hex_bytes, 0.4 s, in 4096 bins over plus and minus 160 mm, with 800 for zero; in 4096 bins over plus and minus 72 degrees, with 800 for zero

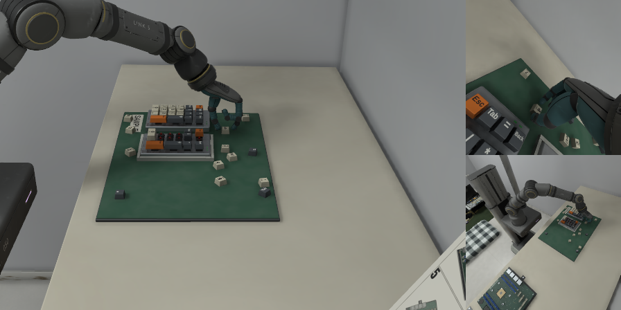R 3 583 1196, 0 100 0, 100 0 5, 12, tips 12 22 104, 13 57 105, 6 36 62. Base. Camera 607, 1 48 88, 100 -3 0

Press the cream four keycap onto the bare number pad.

7FC8038097FF7FE7F2E4380B82B7FF8017D0800800800800800800800
